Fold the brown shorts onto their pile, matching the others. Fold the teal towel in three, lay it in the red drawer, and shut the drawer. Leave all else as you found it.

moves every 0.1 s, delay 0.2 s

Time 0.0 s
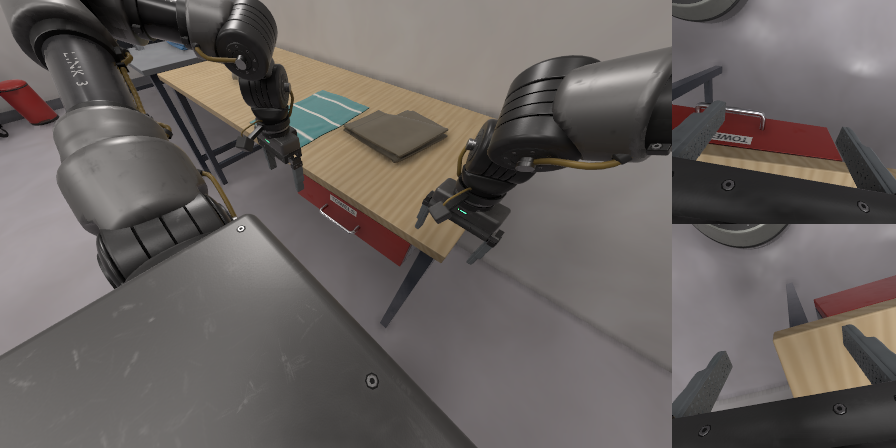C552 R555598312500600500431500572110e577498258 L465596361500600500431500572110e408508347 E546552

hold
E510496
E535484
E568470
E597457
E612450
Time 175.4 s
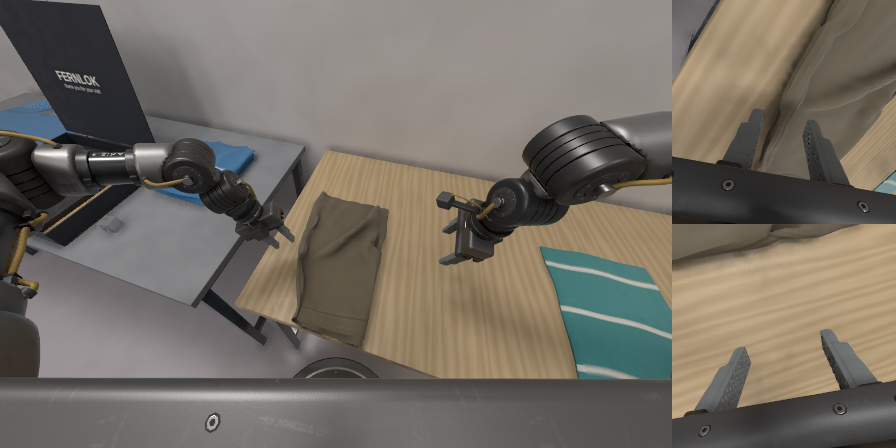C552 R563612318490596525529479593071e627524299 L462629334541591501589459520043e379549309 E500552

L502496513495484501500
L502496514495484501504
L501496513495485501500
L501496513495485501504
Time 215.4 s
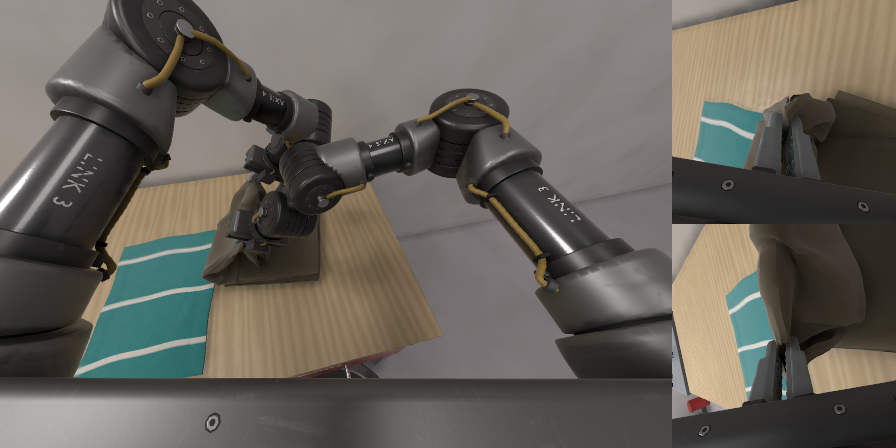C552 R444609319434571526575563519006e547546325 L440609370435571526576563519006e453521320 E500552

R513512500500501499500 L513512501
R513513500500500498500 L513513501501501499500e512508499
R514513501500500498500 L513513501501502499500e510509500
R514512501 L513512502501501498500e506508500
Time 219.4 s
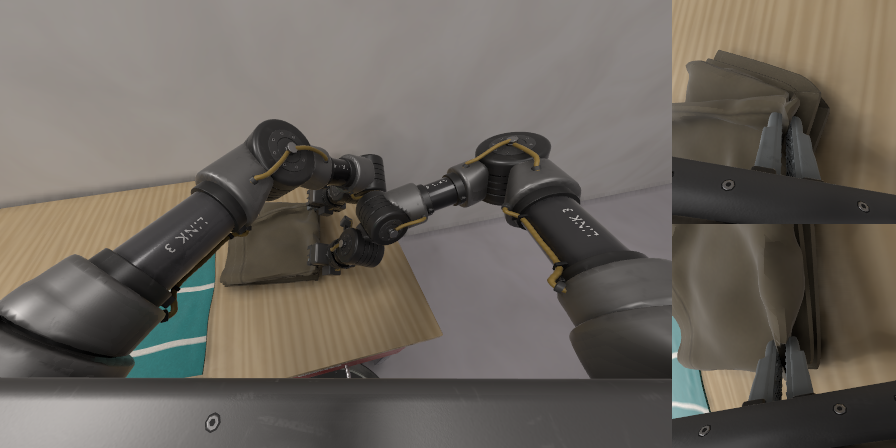C552 R482639321447580528585550517006e574561326 L477639372447576538585549520006e474552318 E500552

L500501500
hold
hold
L500499500
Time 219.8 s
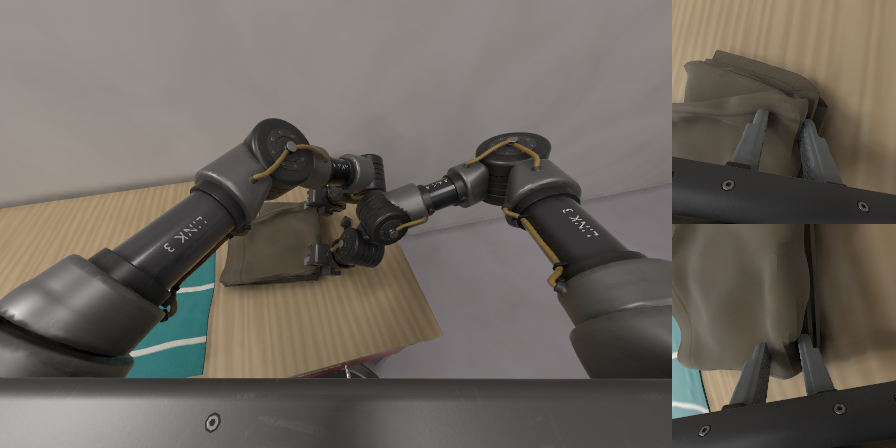C552 R482639321447580528585550517032e574561326 L477639372447576538585549520031e474552318 E500552

R500500500
hold
hold
hold
hold
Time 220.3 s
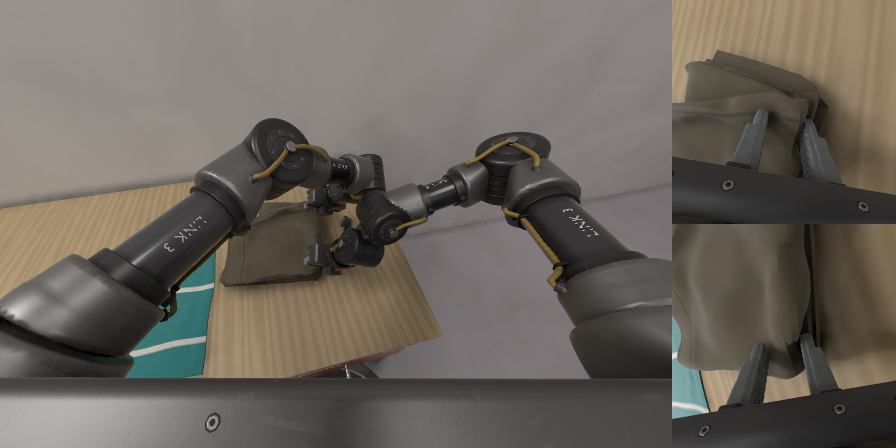C552 R482639321447580528585550517032e574561326 L477639372447576538585549520031e474552318 E500552

L501500500
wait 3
R504492500500500495500 L503493500501501495500
R508485500500501490503 L507485500501502490503
R508481501501502487500 L508481500501503488500
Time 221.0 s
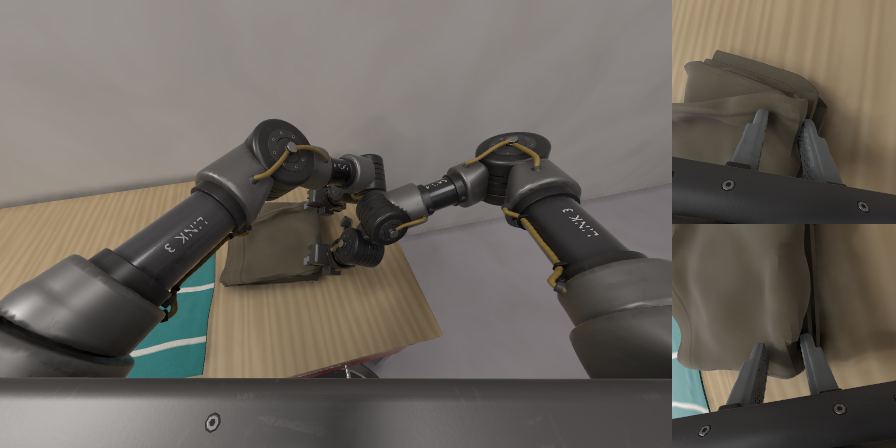C552 R482639321448581528585549516032e572559326 L477639372448576539585548520031e472550318 E500552

R507481500501502487505 L507482499501503488506
R506480500501502489500 L505481499500503490500
R504480501501502491504 L503479500500502492504
R501479501500502492500 L501479501500502492500
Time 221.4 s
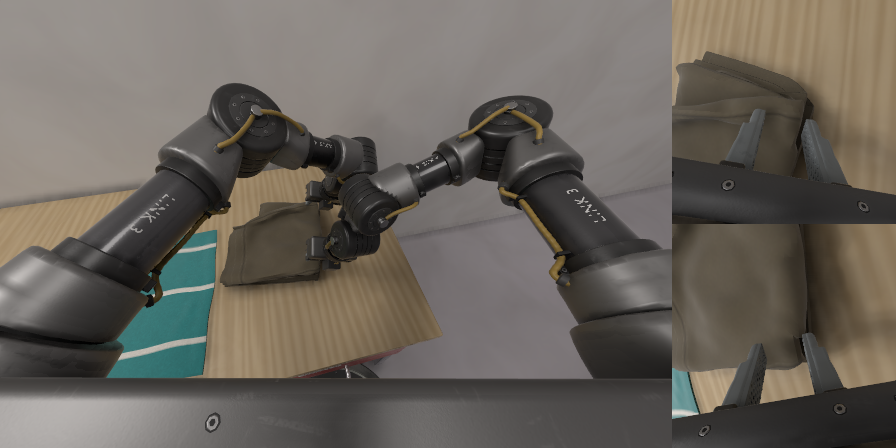C552 R486631322463588530593534515037e561543327 L481631372463583542593533517037e461539322 E500552

R499479500500502492504 L500479500500502492503
R499479500501501492500 L499479500500502493500
R499480500501501492500e481473492 L499481500500501493500
R501488500e488482494 L500488499
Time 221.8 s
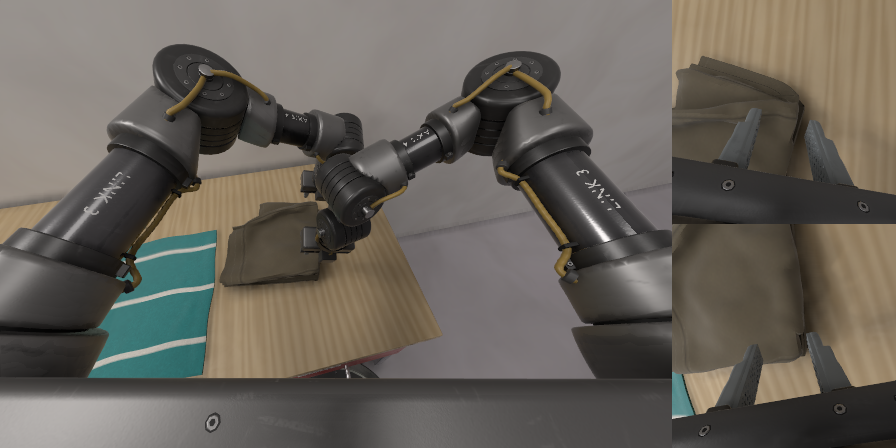C552 R486622322475592531597522513045e551530324 L481622372474586543597522514044e450530323 E500552

L500496499500500499500
R501500500 L501500501
hold
R501500500 L497500499
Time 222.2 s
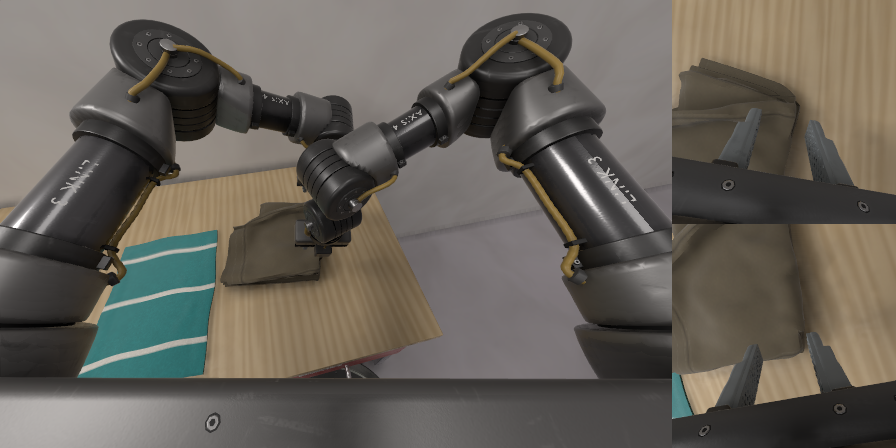C552 R486618322480593532598517512045e548526323 L481618372479587544598517513044e447528323 E500552

R506498500499499499500 L480497491500500499500
R511497500498499498503 L463494484499499498503e459484499
R513497501498499497500 L454493482499499497500
R514497501499498497504 L454493481498499497504
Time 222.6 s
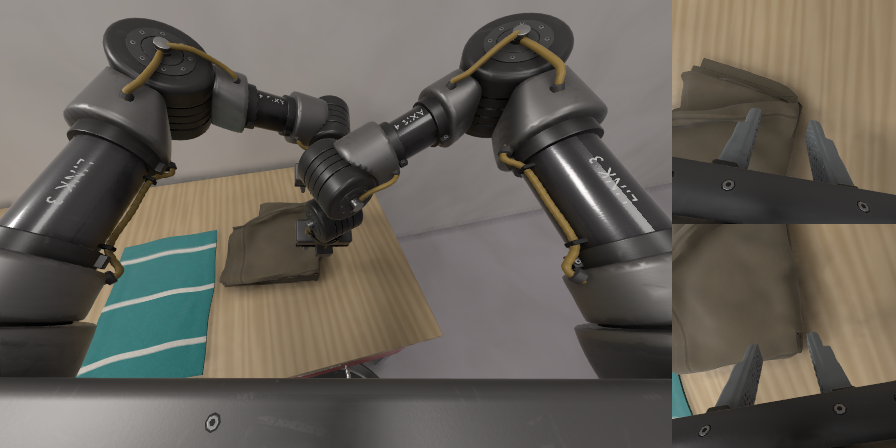C552 R488617322481593531598516513045e551525323 L475617370479588544598516514044e438525323 E500552

R515496501499498498500 L454493481498498498500
R515497501498499498500 L454493481498498498500
R516497501498499497500 L454493481
R515497501498498497503 L454493481499499498503
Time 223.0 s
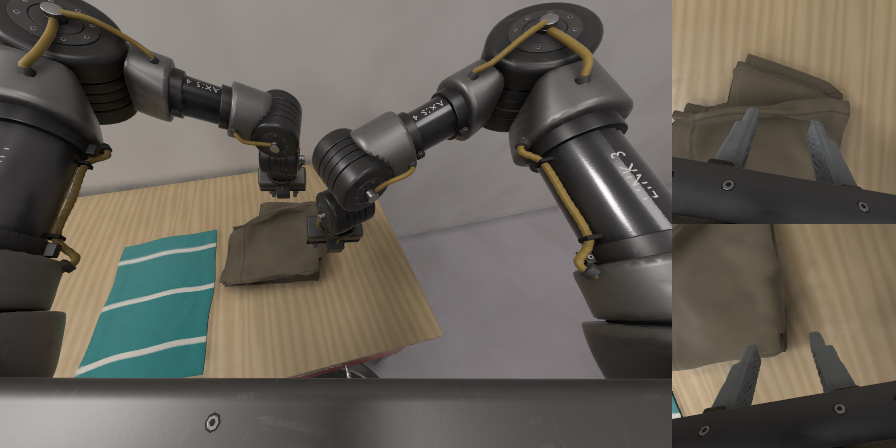C552 R494616322483594528598513515049e557523323 L456614362482589542598512516048e416520320 E500552

R514496501498498497500 L454493481498498498500e451491480
R514497500498499498500 L454493481498498498500
R515497500498499498500 L455493481499499498500
R515497501498498498500 L455493481499499498503
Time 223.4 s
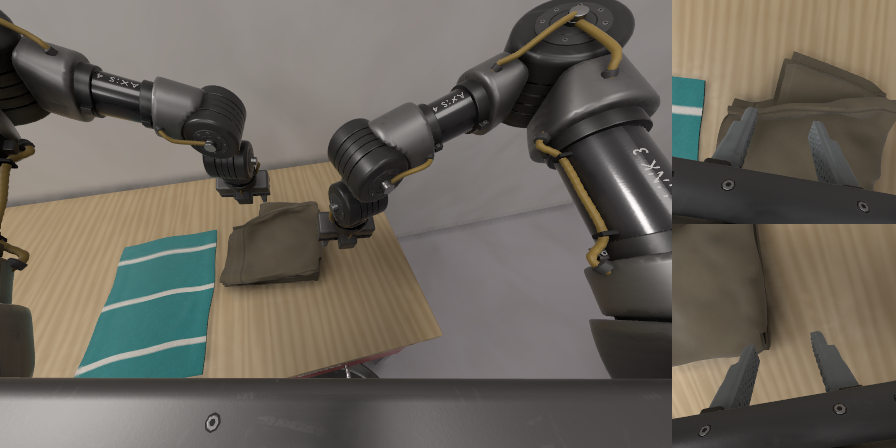C552 R501614323487596525598509517052e563522323 L436611353484590540598509517051e394517311 E500552

R515496501499498497500 L454493481498498498500
R515497501499499497504 L453493481498498498500
R515497501498499498500 L454493481498498498500e456504460
R515497501498498498505 L454493481499499498503e458505456
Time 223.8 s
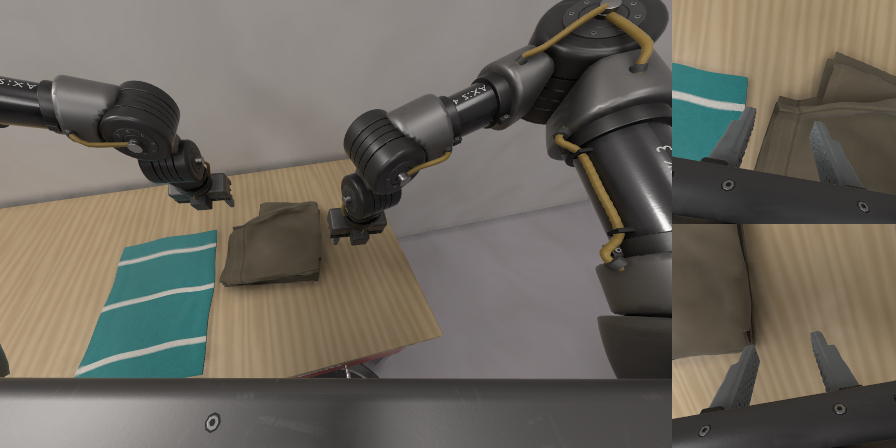C552 R507613323489597523598506519052e568520322 L416608345487592538598506519054e372518296 E500552

R515497501498498497500 L455493482499499498500
R515497500498499497500 L455493481499498498500
R515496500498499497500 L455493481498498498500
R515496501498498498503 L454493481498499498500
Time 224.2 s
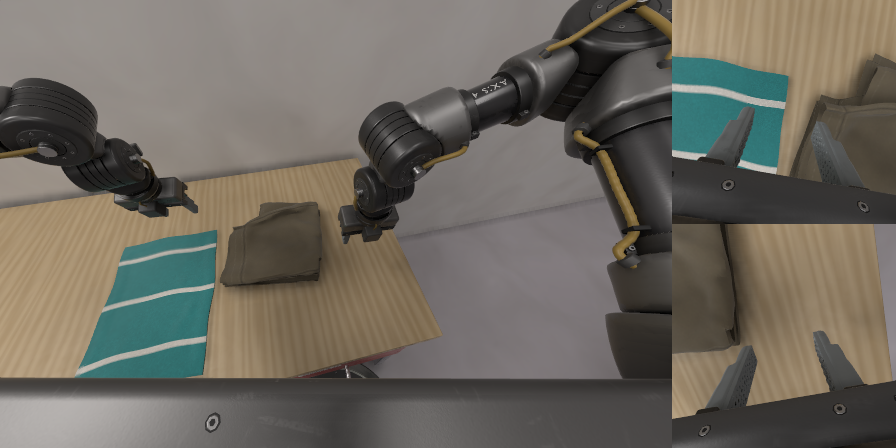C552 R513612324492598520598503521057e573519322 L396605337489593536598503521057e354523276 E500552

R515497501498498498500 L455493482499499498500
R514497501499499498500e508494496 L459493483499498498503
R509498501 L475496489
R503499501500500499500 L491499496
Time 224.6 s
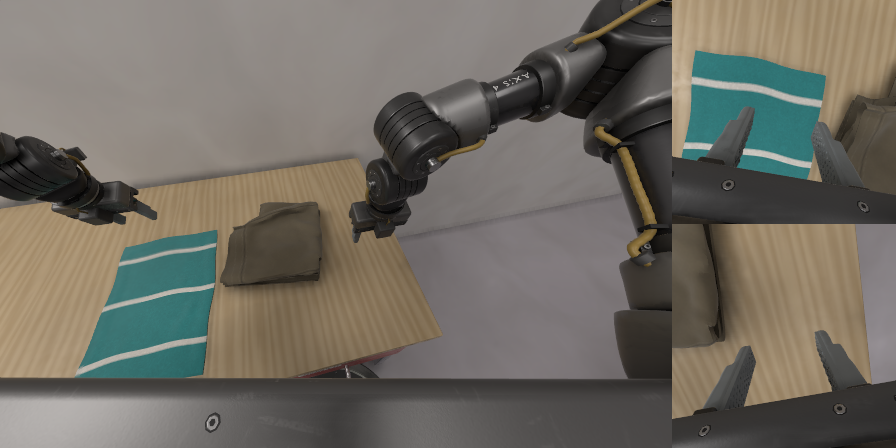C552 R520611324495598517597501523060e579517320 L376602328492594534597500523057e344533256 E500552

hold
R501501501
hold
hold
